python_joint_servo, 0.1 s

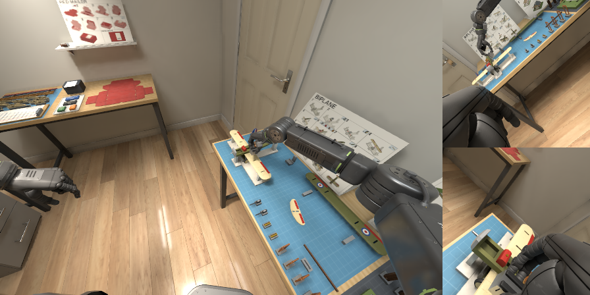R joints 71 28 -79 73 64 -50 18, 647 -88 938, -1 2 -100, 87 50 0, 18, tips 13 24 105, 20 55 105, 5 55 105, -9 36 47, -18 35 43. L joints 83 114 -88 113 126 -69 -69, 301 449 1043, 0 0 -100, -50 87 0, 22, tips 12 -15 104, 13 -64 105, 5 -37 62, -8 -34 55, -18 -33 50. Torso joints 773. Base. Head 6 45. Camera 134 10 1446, 71 7 -70, 10 -99 0
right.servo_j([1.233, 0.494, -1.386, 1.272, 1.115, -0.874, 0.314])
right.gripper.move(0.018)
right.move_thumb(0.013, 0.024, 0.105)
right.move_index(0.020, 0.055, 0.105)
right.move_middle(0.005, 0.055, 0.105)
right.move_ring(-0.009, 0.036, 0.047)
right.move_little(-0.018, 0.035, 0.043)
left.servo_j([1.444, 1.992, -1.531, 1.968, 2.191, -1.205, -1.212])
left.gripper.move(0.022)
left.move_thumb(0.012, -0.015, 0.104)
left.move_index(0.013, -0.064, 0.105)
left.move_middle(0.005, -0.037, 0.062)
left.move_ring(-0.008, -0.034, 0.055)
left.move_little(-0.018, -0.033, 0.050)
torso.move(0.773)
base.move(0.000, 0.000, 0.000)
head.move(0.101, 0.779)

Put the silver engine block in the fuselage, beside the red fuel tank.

right.servo_j([1.254, 0.251, -1.390, 0.977, 1.136, -0.836, 0.235])
right.gripper.move(0.003)
right.move_thumb(0.013, 0.033, 0.102)
right.move_index(0.019, 0.050, 0.103)
right.move_middle(0.005, 0.050, 0.103)
right.move_ring(-0.009, 0.035, 0.047)
left.servo_j([1.445, 1.993, -1.531, 1.969, 2.192, -1.206, -1.212])
left.gripper.move(0.023)
left.move_little(-0.018, -0.033, 0.049)
